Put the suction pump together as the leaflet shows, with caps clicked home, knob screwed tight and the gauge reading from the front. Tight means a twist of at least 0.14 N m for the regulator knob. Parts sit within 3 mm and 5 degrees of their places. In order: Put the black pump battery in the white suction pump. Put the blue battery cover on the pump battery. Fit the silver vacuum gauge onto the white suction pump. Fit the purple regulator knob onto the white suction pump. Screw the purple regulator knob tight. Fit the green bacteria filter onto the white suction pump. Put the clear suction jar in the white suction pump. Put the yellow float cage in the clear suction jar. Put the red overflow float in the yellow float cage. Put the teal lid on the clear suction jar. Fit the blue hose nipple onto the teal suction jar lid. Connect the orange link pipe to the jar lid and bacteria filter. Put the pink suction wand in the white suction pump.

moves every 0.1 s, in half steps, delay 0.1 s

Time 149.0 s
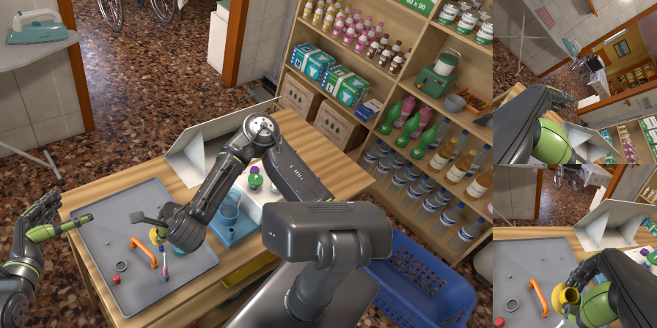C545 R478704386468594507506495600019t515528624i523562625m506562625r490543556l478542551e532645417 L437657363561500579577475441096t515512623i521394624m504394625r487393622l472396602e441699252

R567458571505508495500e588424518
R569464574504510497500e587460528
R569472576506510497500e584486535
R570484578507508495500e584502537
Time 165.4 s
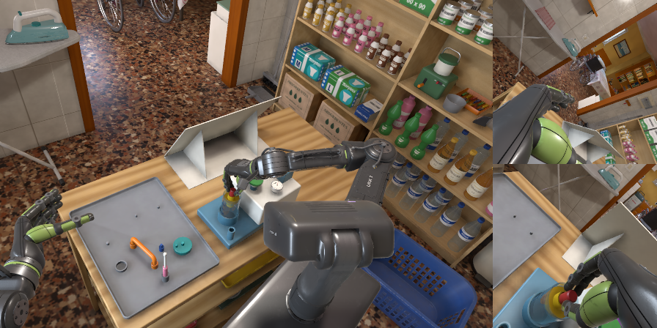C545 R524719437497600501427497569011t515530624i524556626m506557625r490543556l478542551e620666432 L437657363561500579577475441096t515512623i521394624m504394625r487393622l472396602e441699251

R502510498
hold
hold
hold
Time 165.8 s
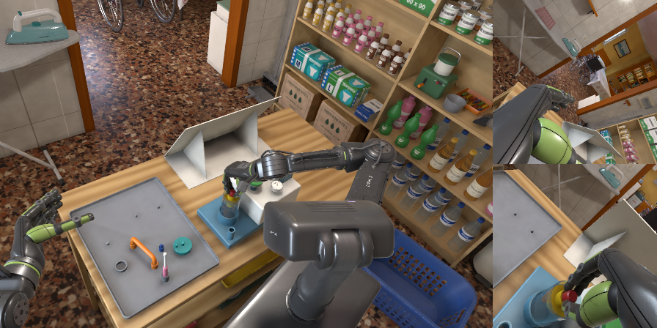C545 R524721437497600501427497569011t515530624i524556626m506557625r490543556l478542551e620667432 L437657363561500579577475441096t515512623i521394624m504394625r487393622l472396602e441699251

R500500498t500505499i500497499m500498499
R500498498t499500500i500499500m500499500
R500486498t500498500i500502500m500502500
R502470498t500496500i500505500m500504500
R502456498t501492500i501514500m500512500r500499502l500499501
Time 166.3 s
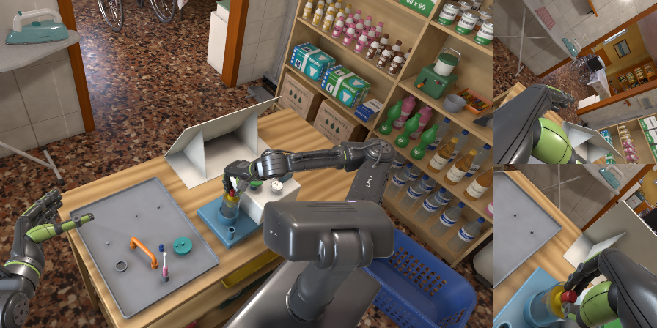C545 R524719437497600501427497569014t515528624i524557626m506558626r490543556l478542551e620667432 L437657363561500579577475441096t515512623i521394624m504394625r487393622l472396602e441699251

R502450498t500493500i500512500m500511500r500497503l501497503
R500456500t500499500i499508500m500507500r500498506l501498505
R500466500r500499504
R500480498r500500503l500500502
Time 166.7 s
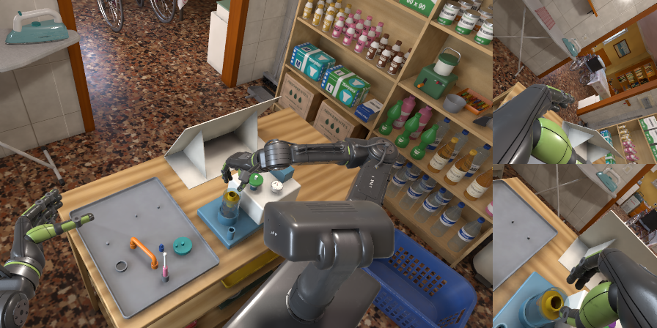C545 R524710437497600501428497569031t515523624i524569626m506569626r490540561l479539555e620665432 L437657363561500579577475441096t515512623i521394624m504394625r487393622l472396602e441699251

Ri500499500r500500502l500501503
R502498498r500500502
Rr500500502l500500503
Rr500500502
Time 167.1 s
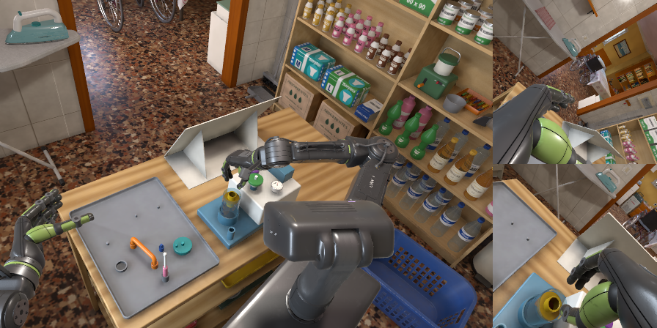C545 R524709437497600501427497569029t515524624i523569626m506569626r490540563l478540558e620665432 L437657363561500579577475441096t515512623i521394624m504394625r487393622l472396602e441699251

Rr500500502
R494496499502500500500t500489500i500512500m501511500r500500502
R484492502506500503500t500477500i500524500m501523500l501500501
R473494503513500510500t500474500i500526500m500525500e481490508
R468500500520500517500i500517499e485496508
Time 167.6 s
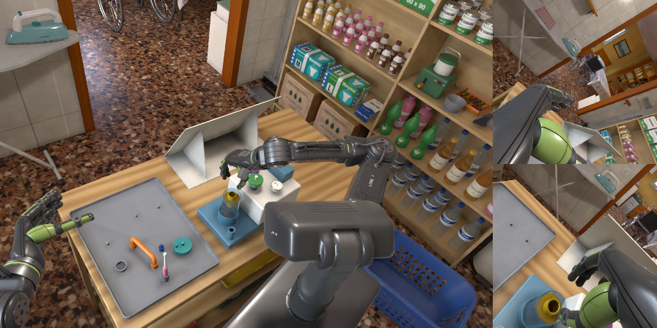C545 R522708437497600503427495569049t515515625i524579626m506579626r490540566l478539559e618664433 L437657363561500579577475441096t515512623i521394624m504394625r487393622l472396602e441699251

R462506495523500521500e479498509
R454512494523500523500
R443520488517500520500
R428530476506498515500
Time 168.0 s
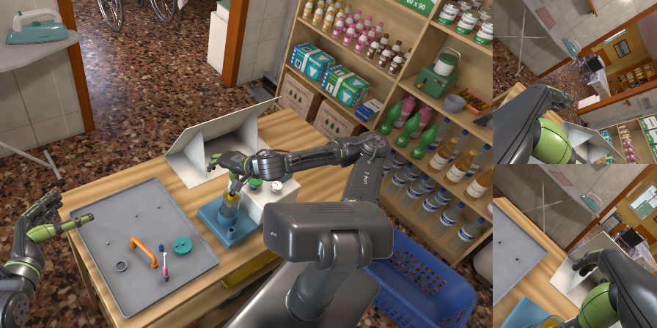C545 R513710438483597519430475567084t515497624i524596625m506596626r490540566l479539560e613663435 L437657363561500579577475441096t515512623i521394624m504394625r487393622l472396602e441699252

R424540466499498510500
R433546455497500506500
R449550443496500503500
R463552432494498503500
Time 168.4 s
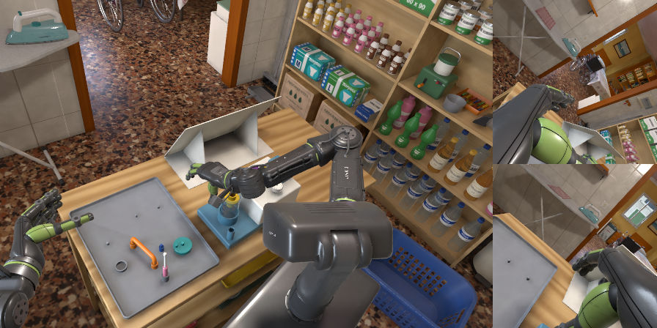C545 R497718431475595520431468565084t515497624i524596625m506596626r490540566l479539560e594665440 L437657364561500579577475441096t515512623i521394624m504394625r487393622l472396602e441699252

R475554430492498501500e421528502
R485554433489500492500e424522498
R492550442486500482500e430512495
R496544453483500474500
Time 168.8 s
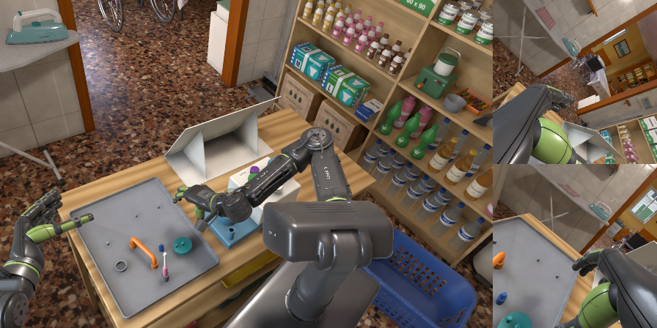C545 R491730417476596514431473567084t515497624i524596625m506596626r490540566l479539560e577670441 L437657363561500579577475441096t515512623i521394624m504394625r487393622l472396602e441699251

R499544462484500472500
R503550466485500474500
R504552472490498481500
R504544482
